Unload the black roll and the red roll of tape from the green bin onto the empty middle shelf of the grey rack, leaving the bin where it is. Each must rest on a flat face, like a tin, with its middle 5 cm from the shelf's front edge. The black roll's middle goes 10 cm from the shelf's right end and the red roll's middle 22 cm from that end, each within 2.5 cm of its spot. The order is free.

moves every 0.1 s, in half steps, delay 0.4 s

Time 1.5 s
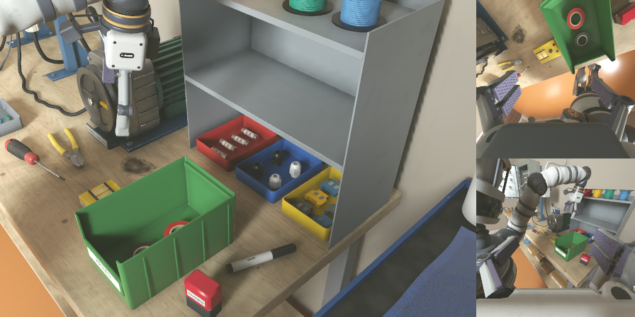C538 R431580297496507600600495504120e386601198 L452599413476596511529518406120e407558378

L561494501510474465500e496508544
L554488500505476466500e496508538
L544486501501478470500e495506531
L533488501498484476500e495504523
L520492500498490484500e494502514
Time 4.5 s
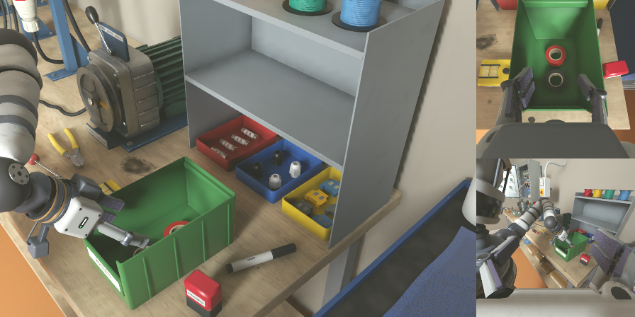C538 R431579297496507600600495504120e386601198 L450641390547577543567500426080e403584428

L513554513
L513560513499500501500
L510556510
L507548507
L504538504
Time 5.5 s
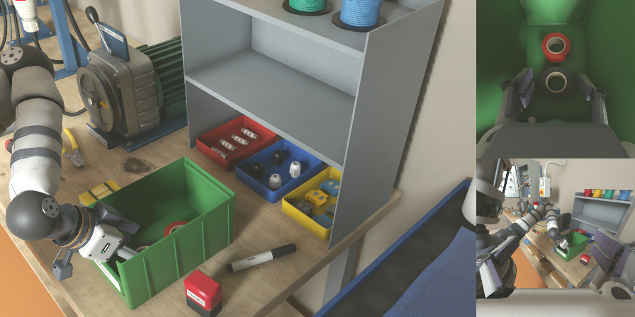C538 R431579297496507600600495504120e386601198 L454660393546577543568500426080e409592429

L500500500499500501468
hold
hold
hold
hold
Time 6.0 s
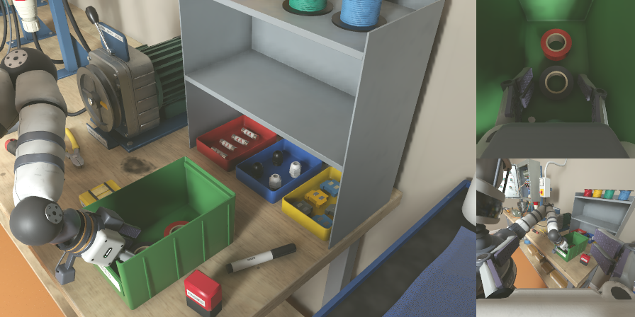C538 R431579297496507600600495504120e386601198 L454661393546578543567500426080e409593429

hold
hold
hold
hold
hold
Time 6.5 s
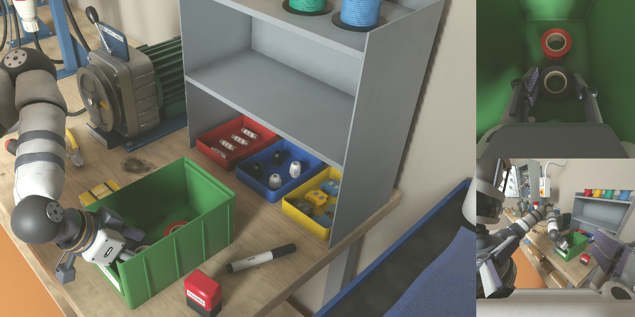C538 R431579297496507600600495504120e386601198 L454661393546578542568500426061e409593429

L503486500
L506470503e487498510
L509448508
L513430513
L514416514501500499500
L516410513
L524406515501502499500e477482503
L536408518501504499500e489494503
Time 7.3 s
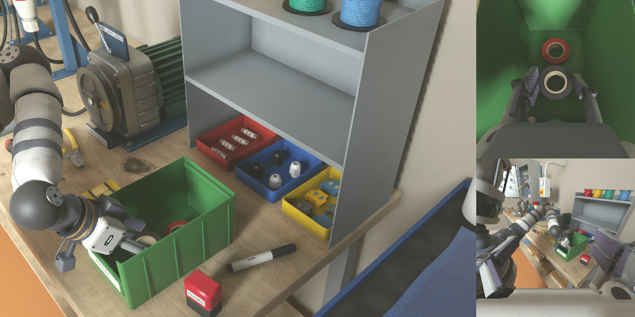C538 R431579297496507600600495504120e386601198 L456652395546578542567500426061e404591432

L553414524503506497500e500500500
L570424526504508496500
L587436529504512493500
L596448530506516491500
L601456532506516491500
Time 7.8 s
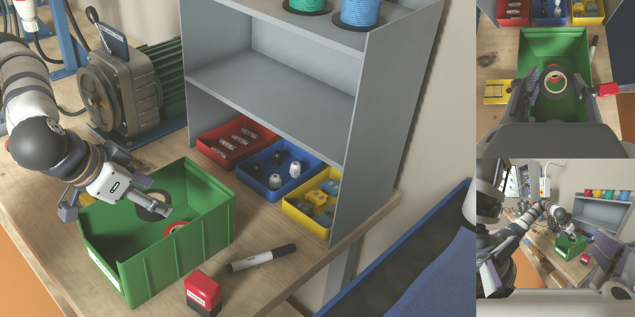C538 R431580297496507600600495504120e386601198 L463628399547578541565500424061e400587433

L602458530506516491500
L601458529506516491500
L599460530507516490500e535502476
L598462529504516490500
L589466526504516490500
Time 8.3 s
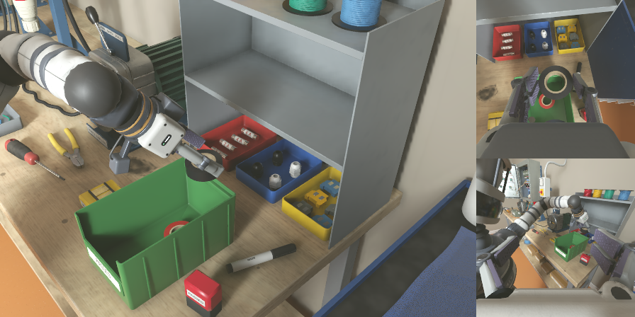C538 R431579297496507600600495504120e386601198 L487615407555575537556500417061e404585428

L567474521504512493500
L544482512
L523492505503502494500
L508498500503502497500
hold
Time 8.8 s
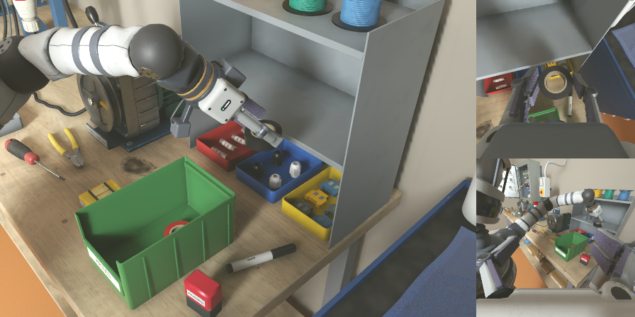C538 R431580297496507600600495504120e386601198 L509605414563571531544500410061e413584421

L500502500500500500500
hold
hold
L507502507
L517504517
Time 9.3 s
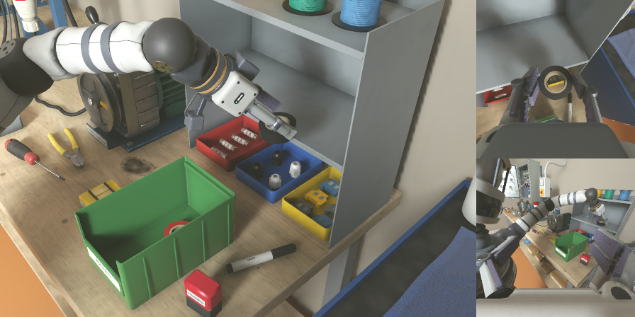C538 R431579297496507600600495504120e386601198 L512604414565569531543500410061e414584419

L533508529
L546512539
L548512542
L547512541
L541510538
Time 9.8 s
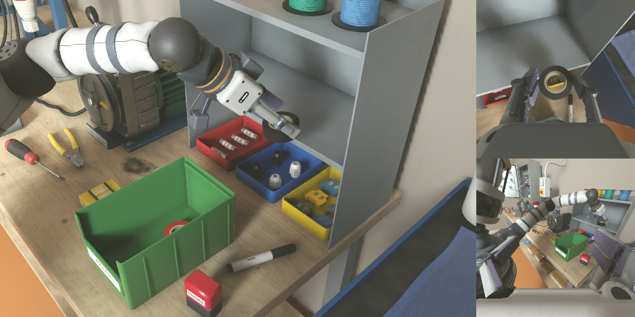C538 R431579297496507600600495504120e386601198 L515605417564570531543500410061e416585418

L537512531
L530514524
L524518515
L517516511
L511514506500500500519
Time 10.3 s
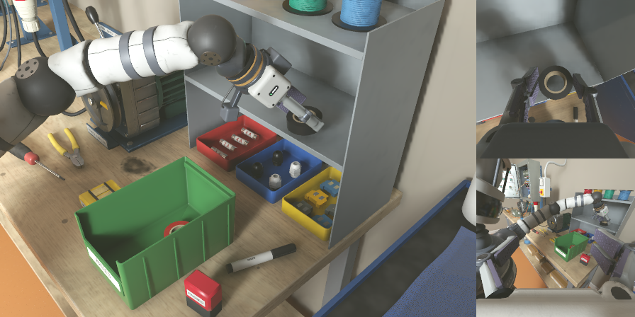C538 R431579297496507600600495504120e386601198 L526609427564570531543500410061e425589410

hold
hold
L501504501
hold
hold
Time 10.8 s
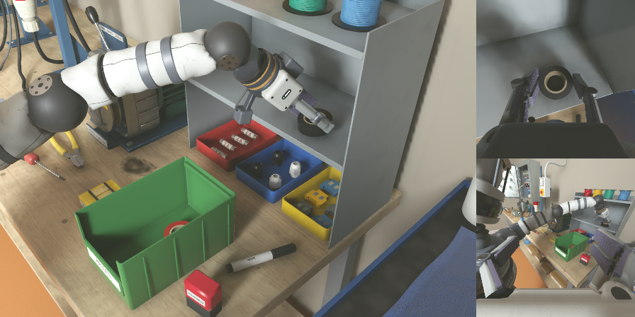C538 R431579297496507600600495504120e386601198 L530612430565570531543500410061e429592406

hold
hold
hold
L489494494
L474488486
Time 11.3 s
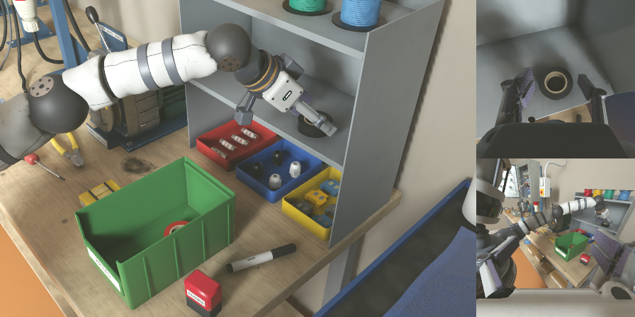C538 R431579297496507600600495504120e386601198 L530612430565570531543500410080e429592406

L449476472e451478558
L427472457
L412480447499496501500
L405498443496492504500
L401518450496488507500
L398534458494486511500e458502537
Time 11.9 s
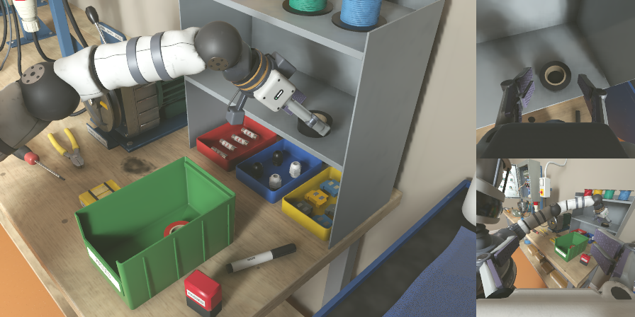C538 R431579297496507600600495504120e386601198 L523609426565569531543500410080e419588416

L395544464493484513500
L396546466492482511500
L396544466493480510500
L396546466494480511500
L402556468494482511500e482512519
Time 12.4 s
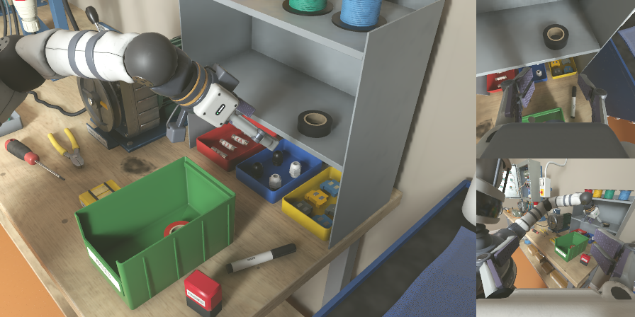C538 R431580297496507600600495505120e386601198 L498612413560572535551499414080e406586428

L411568471494486511500e489518517
L429580478496488510500e496522516
L450582485496492507500e504526510
L472572492e504524510
L486550494
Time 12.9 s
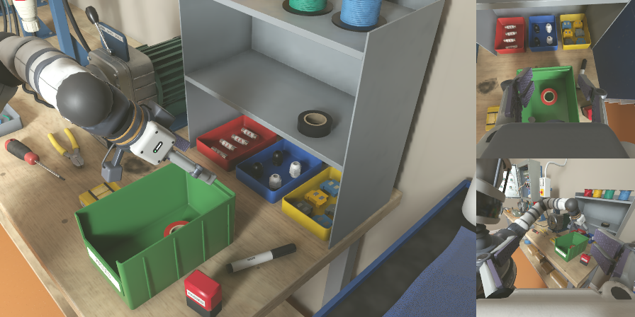C538 R431580297496507600600495504120e386601198 L473624405550577540564499423080e400589433

L494524497
hold
L500502500
hold
hold
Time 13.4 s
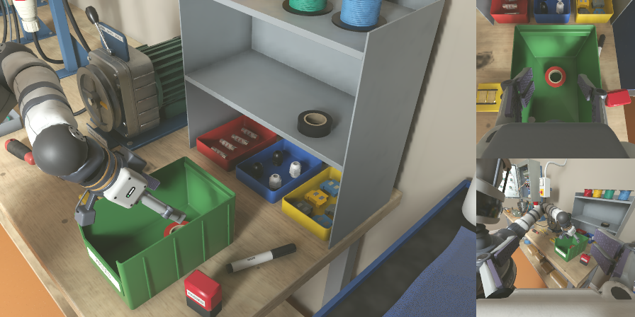C538 R431579297496507600600495504120e386601198 L463640402545579541567500426080e401593435

L503510503
L507520507
L514538514
L520552517
L519558515
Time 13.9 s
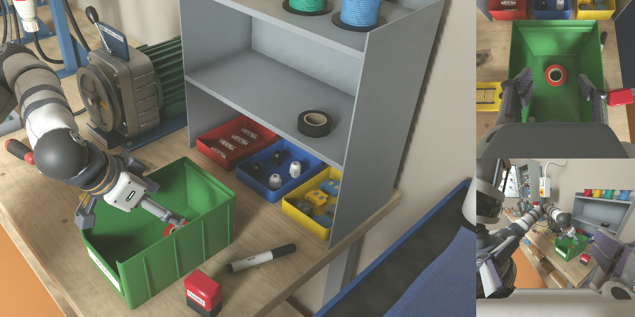C538 R431579297496507600600495504120e386601198 L463641402545580540567500426080e401593435

L516554513
L511546511
L509540508
L506528506
L503520503
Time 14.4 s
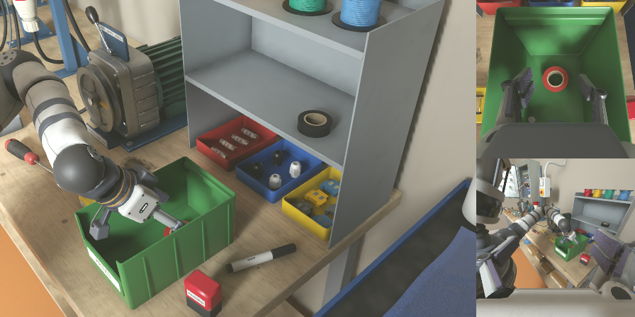C538 R431579297496507600600495504120e386601198 L467653405544580541567500426080e402598436

L501512501
hold
hold
L500498500500500500468
hold
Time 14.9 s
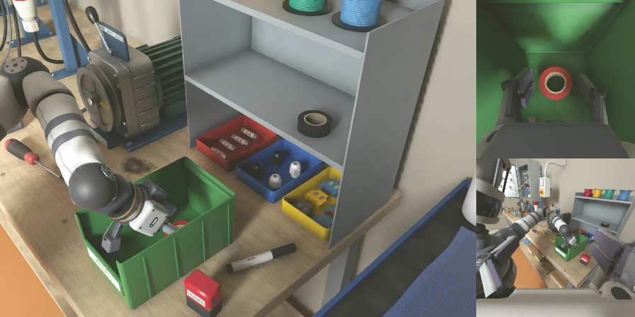C538 R431579297496507600600495504120e386601198 L469661407545580540567500426080e403600436

L500500500
hold
hold
hold
hold
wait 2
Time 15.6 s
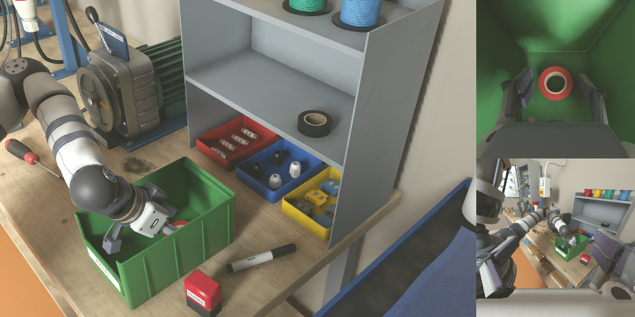C538 R431579297496507600600495504120e386601198 L469661407545580540567500426067e403600436

hold
L500488500
L501474501
L501450501
L503432503
L503420503e490482499
L504414504
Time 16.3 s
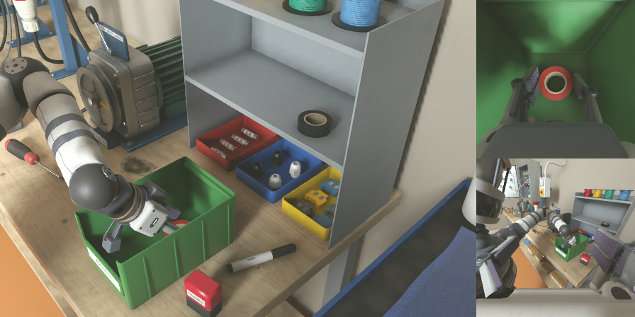C538 R431579297496507600600495504120e386601198 L469659407545580540567500426061e403600436

L509412508
L514408514500502500500
L521410527501506501500
L533414541501510499500
L543424556501512499500e497504503
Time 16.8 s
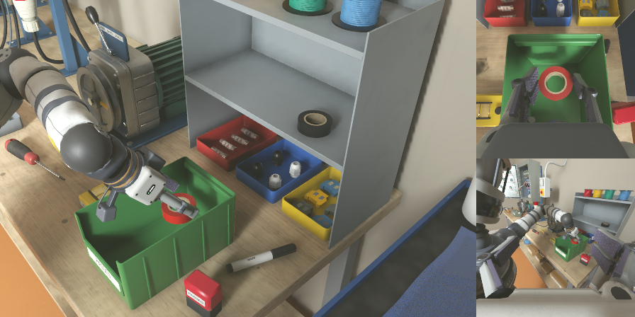C538 R431579297496507600600495504120e386601198 L470638408545580540567500426061e400594436

L549436565501514499500e504514504
L553446569501516499500e506506500
L556446572503518497500
L553452569503516497500
L546458562503514497500
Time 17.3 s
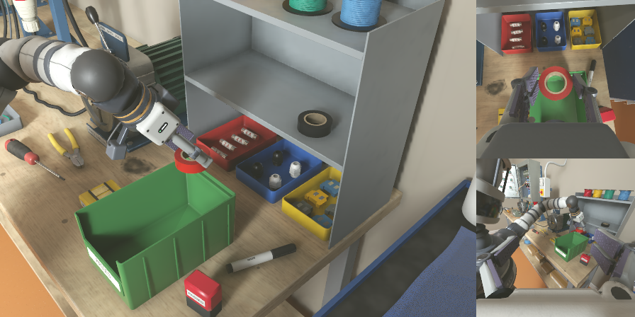C538 R431580297496507600600495504120e386601198 L479618419547581535560500420061e399592435

L536468546503510497500
L521480530503506497500
L511492514
hold
hold
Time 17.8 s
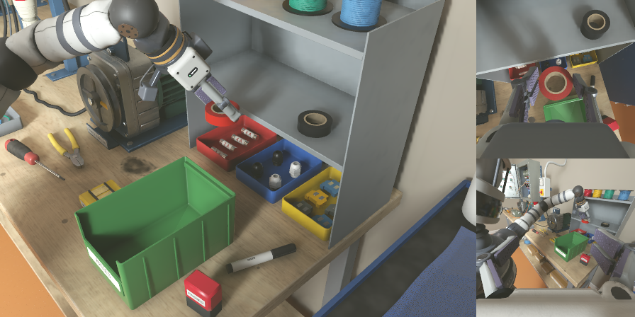C538 R431579297496507600600495504120e386601198 L491606435552581529549500413061e402589432

L500500500
hold
L504500504
L514504511500498500500
L528508522500492500500
L544510538500488500500
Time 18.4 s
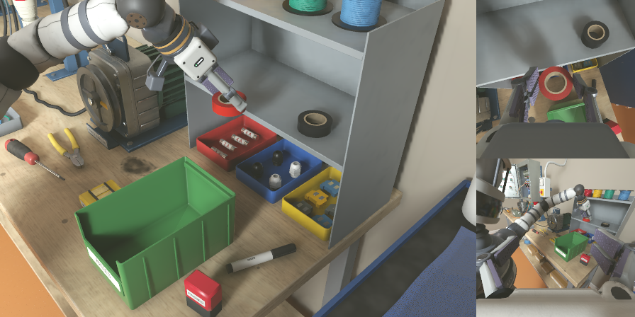C538 R431579297496507600600495504120e386601198 L492605437553580529548500412061e402589432

L551512545500486500500
L551512545501486499500
L544512541503488497500
L536514532503490497500
L527516524501494499500
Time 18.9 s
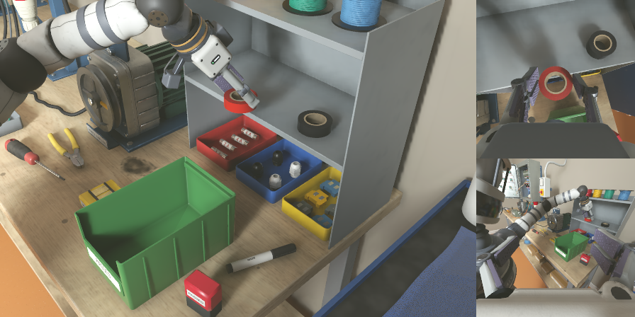C538 R431579297496507600600495504120e386601198 L500607443550581531554500416061e409588426

L520516517
L513512510501498499519
hold
hold
hold
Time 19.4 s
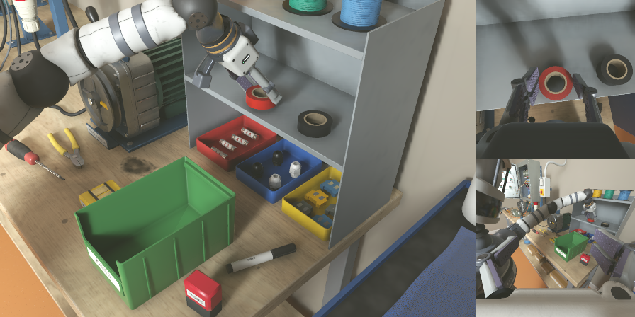C538 R431579297496507600600495504120e386601198 L509611451548580535559500420061e419589418

hold
hold
hold
hold
hold
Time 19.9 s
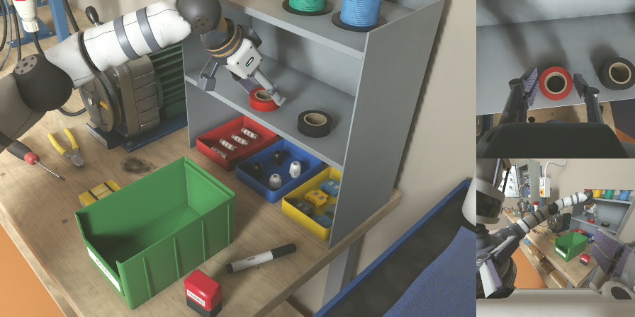C538 R431579297496507600600495504120e386601198 L509612451548580536560500420080e420590417

hold
L489494492
L476488482
L453478465e454490544
L435472450499500501500e442490547
L423468436e438488543
L419470429e447490534
L419472429e455494526
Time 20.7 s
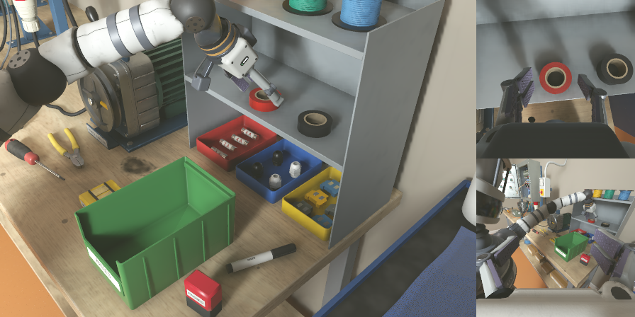C538 R431579297496507600600495504120e386601198 L505609448548580536560500420080e414588423

L426476433
L443484450
L464488468
L483496483
hold
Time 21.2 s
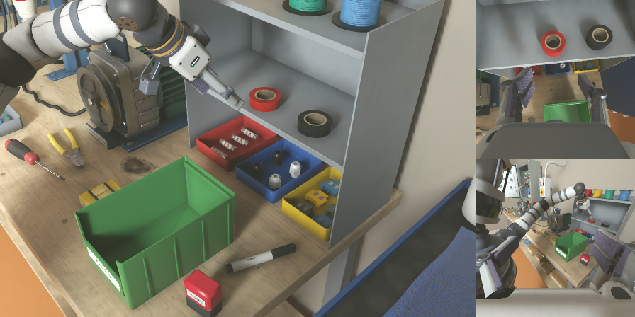C538 R431580297496507600600495505120e386601198 L485602431549579537560500420080e400586431

hold
hold
hold
hold
hold
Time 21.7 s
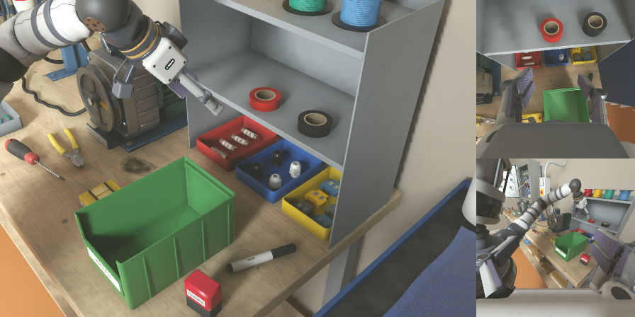C538 R431579297496507600600495504120e386601198 L480600426548580536560500420080e398585432

hold
hold
hold
hold
hold
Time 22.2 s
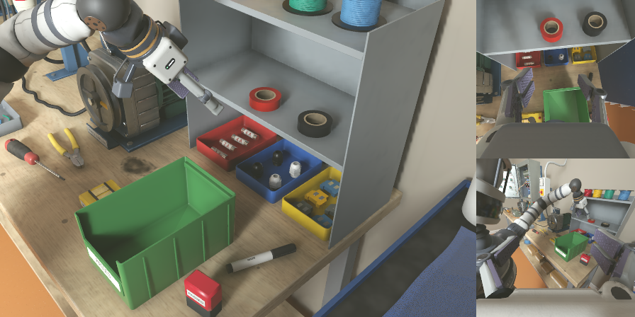C538 R431579297496507600600495504120e386601198 L480600426548580536560500420080e399585432

hold
hold
hold
hold
hold
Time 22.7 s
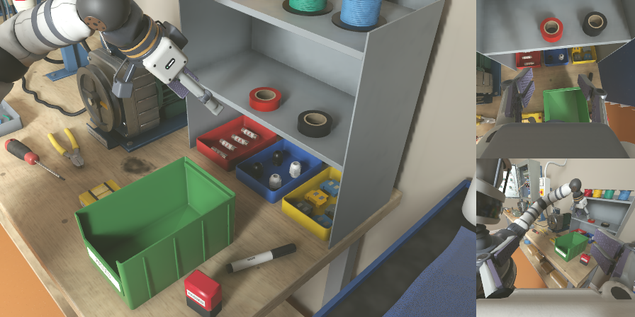C538 R431579297496507600600495504120e386601198 L480600426548580536560500420080e399585432

done
